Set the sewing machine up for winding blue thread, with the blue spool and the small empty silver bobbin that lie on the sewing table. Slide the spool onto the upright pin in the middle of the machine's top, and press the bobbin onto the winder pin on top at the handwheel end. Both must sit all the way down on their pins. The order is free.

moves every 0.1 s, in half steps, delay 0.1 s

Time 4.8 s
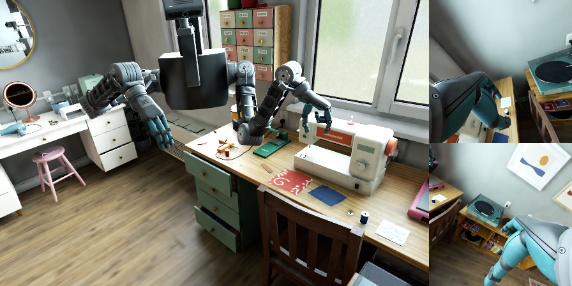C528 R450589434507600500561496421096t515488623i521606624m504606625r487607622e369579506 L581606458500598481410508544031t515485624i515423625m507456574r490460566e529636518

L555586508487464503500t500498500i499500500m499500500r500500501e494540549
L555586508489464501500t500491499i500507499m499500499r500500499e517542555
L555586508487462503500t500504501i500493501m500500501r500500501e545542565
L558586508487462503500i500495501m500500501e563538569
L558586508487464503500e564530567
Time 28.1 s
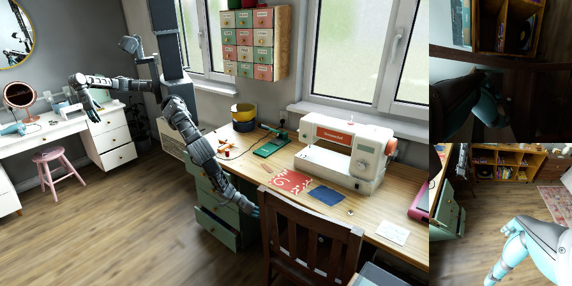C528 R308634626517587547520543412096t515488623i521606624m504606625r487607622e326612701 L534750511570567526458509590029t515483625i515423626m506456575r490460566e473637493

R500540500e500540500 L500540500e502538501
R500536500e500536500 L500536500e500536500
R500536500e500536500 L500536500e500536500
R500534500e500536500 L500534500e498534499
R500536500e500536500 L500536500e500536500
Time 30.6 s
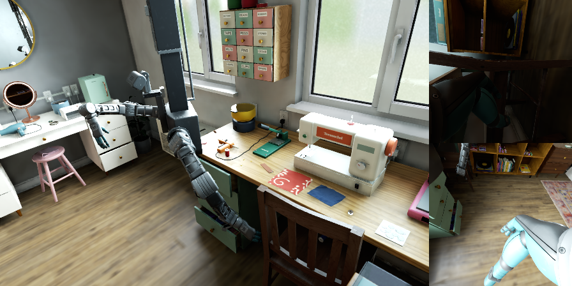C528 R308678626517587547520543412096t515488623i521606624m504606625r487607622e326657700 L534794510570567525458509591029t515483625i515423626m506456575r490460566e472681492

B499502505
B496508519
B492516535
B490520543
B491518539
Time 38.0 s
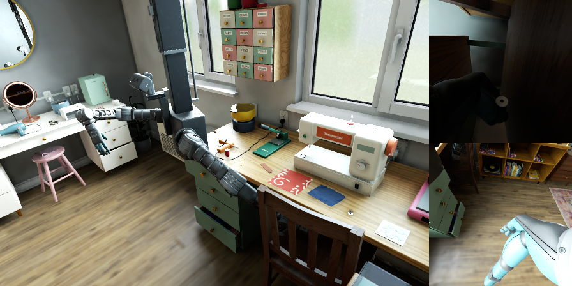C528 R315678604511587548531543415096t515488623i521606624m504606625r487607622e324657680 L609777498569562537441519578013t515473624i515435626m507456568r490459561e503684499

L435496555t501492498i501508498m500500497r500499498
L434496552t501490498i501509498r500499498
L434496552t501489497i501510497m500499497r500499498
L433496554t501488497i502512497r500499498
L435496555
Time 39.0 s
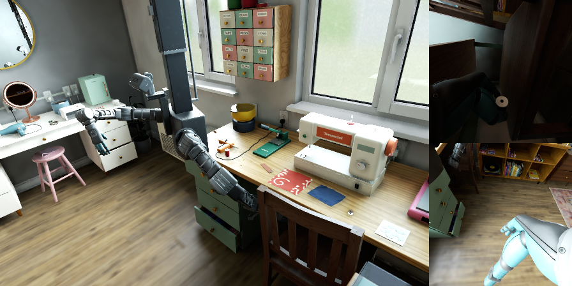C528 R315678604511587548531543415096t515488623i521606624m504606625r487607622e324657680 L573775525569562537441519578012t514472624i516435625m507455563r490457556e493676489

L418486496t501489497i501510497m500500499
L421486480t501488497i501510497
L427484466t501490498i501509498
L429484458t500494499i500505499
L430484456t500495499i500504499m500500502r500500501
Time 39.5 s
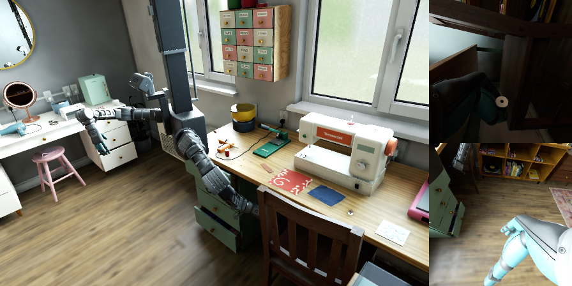C528 R314678604511587548531543415096t515488623i521606624m504606625r487607622e324657680 L552771523569562537441519578013t514473624i516436625m507455562r490457556e484670484

L430484456m500501503r500501502
L431484455t501495499
L439486458m500500502r500501502
L451488468
L469494480
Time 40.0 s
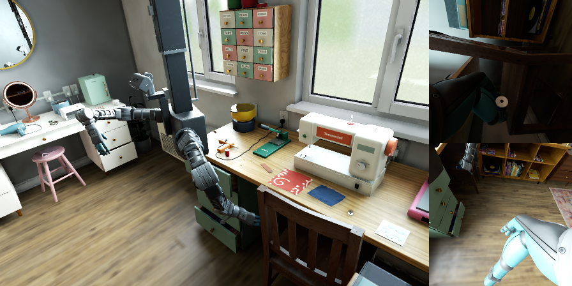C528 R314678604511587548531543415096t515488623i521606624m504606625r487607622e324657680 L534766512569562537440519578013t514473624i515435625m507456565r490458558e474660480

L488498493
hold
hold
hold
hold
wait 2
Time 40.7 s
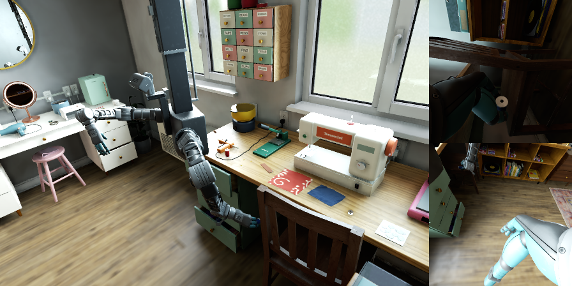C528 R314678604511587548531543415096t515488623i521606624m504606625r487607622e324657680 L530766509569562538440519578013t515473624i515435625m507456566r490458559e472657479

hold
R500498500 L500498500
R500492500e500492500 L500492500t499495499i501506499e496494499
R500484500e500484500 L500484500e496486499
R500478500e500476500 L500478500e498478499
R500470500e500470500 L500470500e500470500
R500462500e500462500 L500462500e500462500
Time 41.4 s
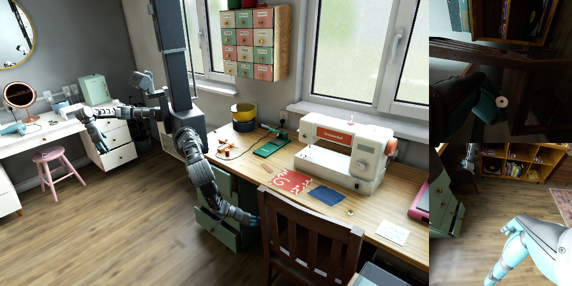C528 R314675604511587548531543415096t515488623i521606624m504606625r487607622e324654680 L530763509569562538440519578013t513473624i515435625m507456566r490458559e471655479

R500454500e501458498 L500456500e497456497
R500448500e500454497 L500448500e493450499
R500452500e500456497 L500450500e493450499
R500462500e500462500 L498462499e500462500
R500464500e500462500 L500462500e503462500
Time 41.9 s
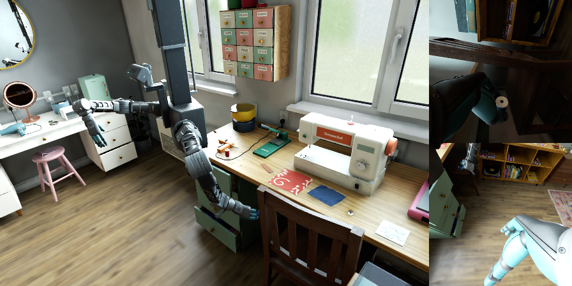C528 R314663604511587548531543415096t515488623i521606624m504606625r487607622e324642680 L530750509569562538440519578013t513473624i515435625m507456566r490458559e470643479

R500456500e500456500 L502456501e500456500
R500458500e500458500 L500458500e498458499
R500458500e500458500 L500458500e500458500
R500460500e500460500 L501460498e502460501
R500464500e500464500 L500466500e500464500
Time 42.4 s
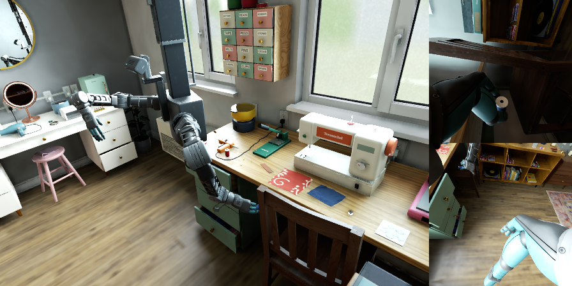C528 R314652604511587548531543415096t515488623i521606624m504606625r487607622e324632680 L530740509569562538440519578013t513473624i515435625m507456566r490458559e470632479

R500470500e500468500 L500468500e500468500
R500470500e500468500 L500468500e503468500
R500462500e500464500 L500462500e500462500
R500462500e500462500 L500462500t502495499e500462500
R500462500e500462500 L500462500e498462499
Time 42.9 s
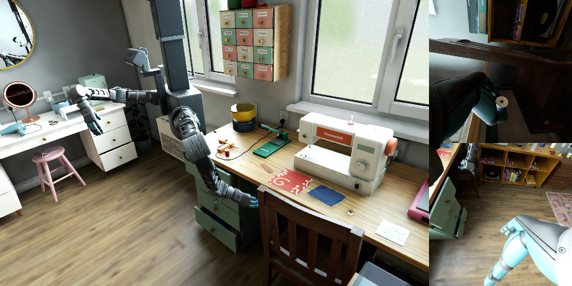C528 R314643604511587548531543415096t515488623i521606624m504606625r487607622e324622680 L530730509569562538440519578013t513473624i515435625m507456566r490458559e470623479

R500458500e500460500 L500460500e498460499
R500454500e500454500 L500454500e500454500
R500458500e500456500 L498458499e502456501
R500466500e500464500 L500466500e503466500
R500462500e500462500 L502462501e498462499
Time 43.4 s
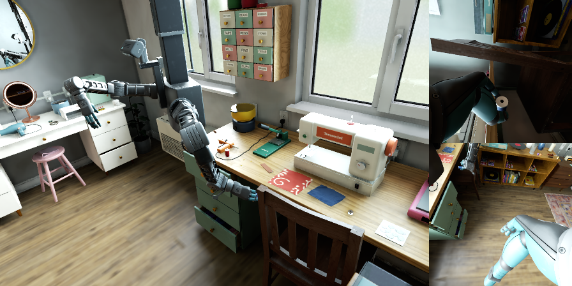C528 R314632604511587548531543415096t515488623i521606624m504606625r487607622e324611680 L530719509569562538440519578013t515473624i515435625m507456566r490458559e470612479

R500458500e500458500 L500458500e500458500
R500458500e500458500 L498458499e500456500
R500462500e500462500 L500462500e500460500
R500466500e500466500 L502466501e500466500
R500466500e500466500 L500466500t499495499e500466500
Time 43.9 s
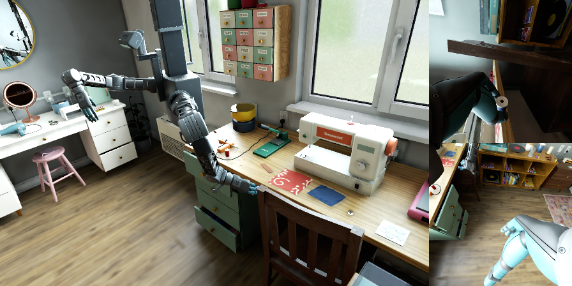C528 R314621604511587548531543415096t515488623i521606624m504606625r487607622e324601680 L530709509569562538440519578013t515473624i515435625m507456566r490458559e470601479

R500466500e500466500 L500466500e503466500
R500462500e500462500 L500462500e500462500
R500464500e500464500 L500462500e498462499
R500458500e500460500 L500458500e498458499
R500456500e500456500 L500456500e500456500
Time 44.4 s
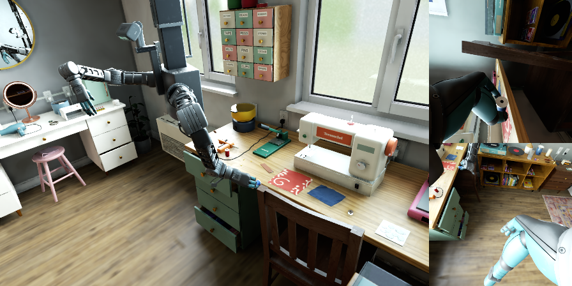C528 R314612604511587548531543415096t515488623i521606624m504606625r487607622e324592680 L530700509569562538440519578013t514473624i515435625m507456566r490458559e470592479

R500458500e500458500 L500460500e502460501
R500466500e500464500 L500466500e503464500
R500472500e500466503 L500472500e510468500
R500480500e500472503 L500480500e510478500
R500488500e500484503 L500488500e504488501
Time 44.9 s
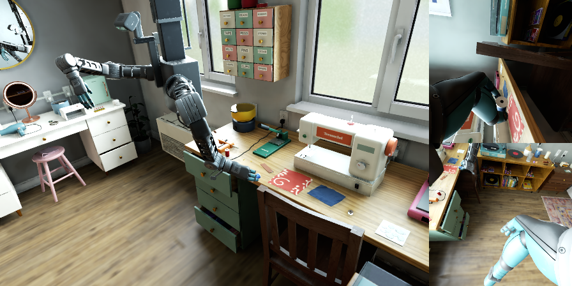C528 R314602604511587548531543415096t515488623i521606624m504606625r487607622e324581680 L530690509569562538440519578013t514473624i515435625m507456566r490458559e471582479

R500496500
L500498500
hold
hold
hold
L509490495499496502500t501495499
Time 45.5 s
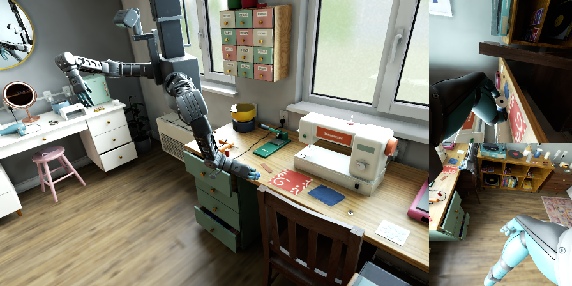C528 R314601604511587548531543415096t515488623i521606624m504606625r487607622e324579680 L530688509569562538440519578013t514473624i515435625m507456566r490458559e471580479

L520478488496492505500
L536464478492486507500
L548452472488480508500
L560436464484474510500
L565426458483470512500
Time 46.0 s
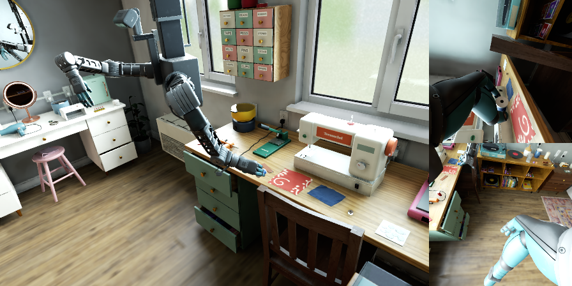C528 R314601604511587548531543415096t515488623i521606624m504606625r487607622e324579680 L538680505561568541430521569013t514473624i515435625m507456566r490458559e464573478

L565422452481470513500t501494499
L560422451481470513500
L555422452481470513500
L548426454481470513500i501505499
L533442462484478510500e455522495
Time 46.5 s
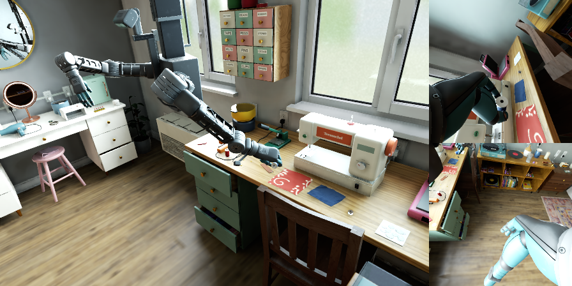C528 R314601604511587548531543415096t515488623i521606624m504606625r487607622e324579680 L553660493540582542412520543013t514473624i515435625m507456566r490458559e453561480

L521458468487486507500e448548491
L515468479489488504500e455562489
L514468483492486504500e468556492
L514466480491486505500e481544495
L519448467487482507500e493532497
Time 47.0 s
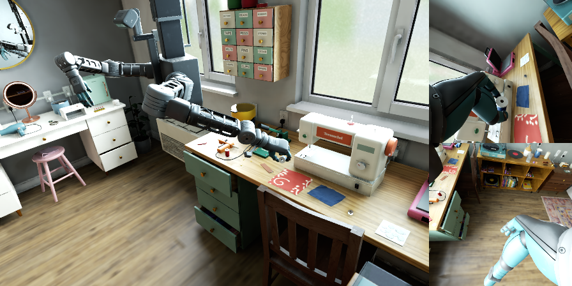C528 R314601604511587548531543415096t515488623i521606624m504606625r487607622e324579680 L558650485529588538406519528013t514473624i516435626m507456566r490458559e441572478

L521432455481476511500e505524497
L516422449477472512500
L510420446474472513500
L500420446474474513500
L490420448473474511500t501495499
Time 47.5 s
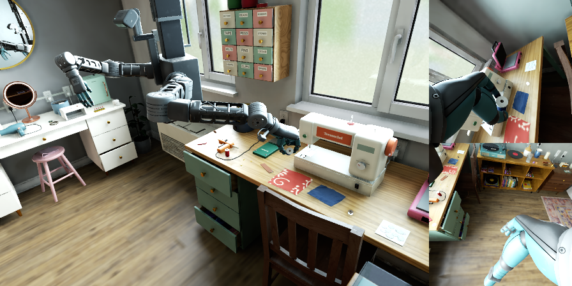C528 R314601604511587548531543415096t515488623i521606624m504606625r487607622e324579680 L561632472512596525401512504013t514473624i516435626m507456566r490458559e443578477

L477420448471476510500
L466422450471478510500
L451424453470480509500
L437428460468482508500e462474508
L420436466466486504500e436472515
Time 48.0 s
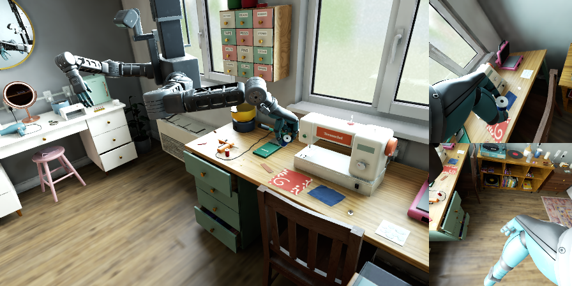C528 R315601604511587548531543415096t515488623i521606624m504606625r487607622e324579680 L552611458501600499402501482013t514473624i516435626m507456566r490458559e442575478

L408446474468488502500e418478521
L397460481467492499500e401488530
L391472489470498496500e389496542
L386490495469502493500e382508554
L384506497471506492500t501493498i501507498e379518567
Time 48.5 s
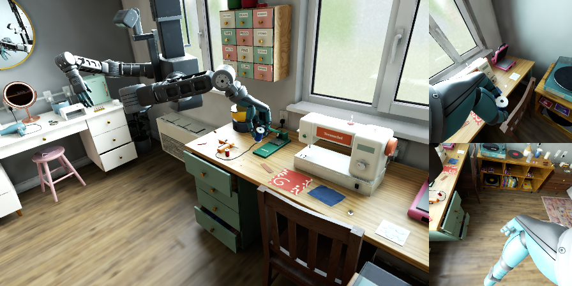C528 R314601604511587548531543415096t515488623i521606624m504606625r487607622e324579680 L526599452502595470403494476013t514473624i516435626m507456566r490458559e419570485

L389526495470510489500t501492498i501509498m500500499r500499499
L397542491470514489500t501491498i501510497m500500498r500499498
L420552487472514490500t501489498i501511497
L449556484478514492500t501488497i501512496m500500498
L474546484485510493500t501490498i501509498
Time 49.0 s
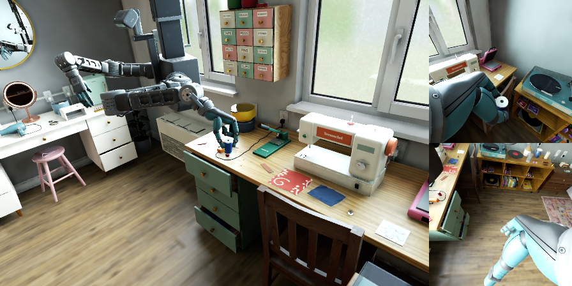C528 R314600604511587549531543415096t515488623i521606624m504606625r487607622e324579680 L500608449506583445401498487012t515473624i516436625m507456564r490457557e390578504

L489532486490508497500t501494499i501506499
L498518490494504498500t500495499i500504499m499500501
Lm499500502r500500501
L500500500m500500503r500501502
hold
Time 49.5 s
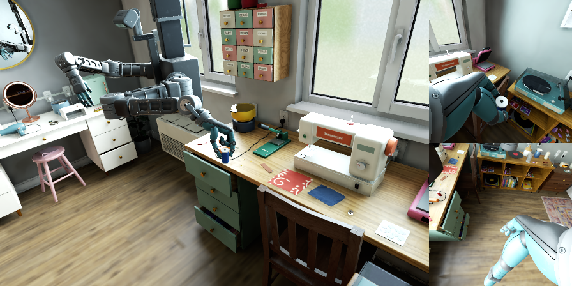C528 R314601604511587548531543415096t515488623i521606624m504606625r487607622e324579680 L498614446506579439400500491013t514473624i515435625m506456564r490457557e387583508

hold
B500501505
B499503514
B497506525
B497508534
B497511544
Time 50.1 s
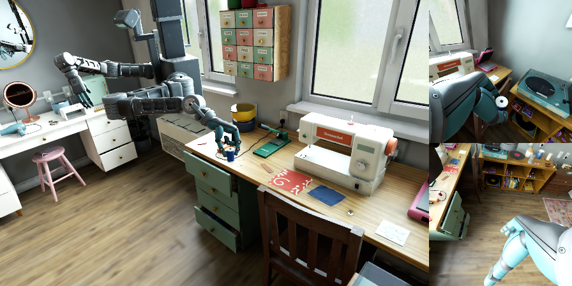C528 R316600599510587549534543417096t515488623i521606624m504606625r487607622e323579675 L505614448508579440401500488013t514473624i515435625m507456566r490458559e392583505

B496513552
B495515560
B496517567
B496520573
B497521577
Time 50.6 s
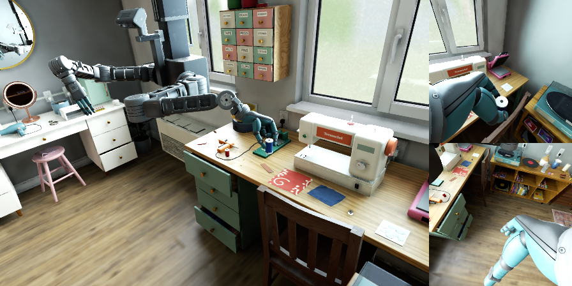C528 R327601570500587550550543425096t515488623i521606624m504606625r487607622e319579645 L543614459519579442405500468013t514473624i515435625m507456566r490458559e421583493

B498522580
B500523582
B501523583
B502523583
B503522581
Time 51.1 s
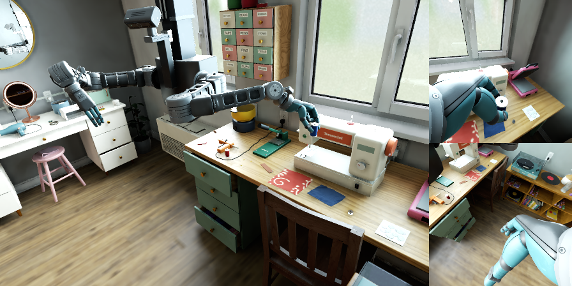C528 R353600529485587548570543443096t515488623i521606624m504606625r487607622e323579599 L591614486535579450418500442013t514473624i515435625m507456566r490458559e465583483

B505521577
B506519572
B506517567
B505514561
B505512553
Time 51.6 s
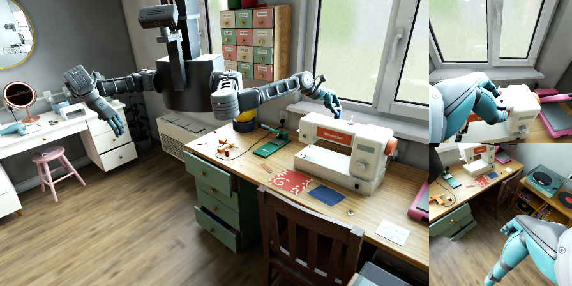C528 R385600497473587542583543464096t515488623i521606624m504606625r487607622e337579556 L626614521548579462437500422013t514473624i515435625m507456566r490458559e505583483

B505510544
B505507535
B504505525
B502503515
hold
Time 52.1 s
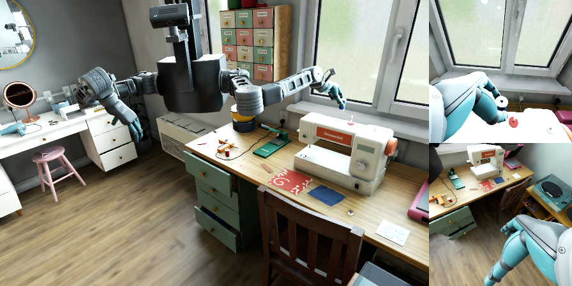C528 R405600483467587537587543477096t515488623i521606624m504606625r487607622e348579534 L639614543553579470450500413013t514473624i515435625m507456566r490458559e526583487

hold
hold
hold
hold
L512502489
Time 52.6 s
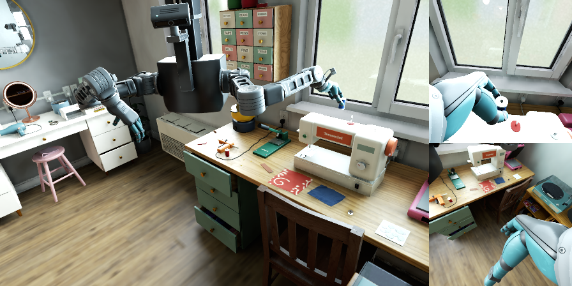C528 R406601482466587537588543478096t515488623i521606624m504606625r487607622e349579533 L640614545553579470451500413013t514473624i515435625m507456566r490458559e527583488

L522506476
L532508467
L533510465
L530514470
L522516476
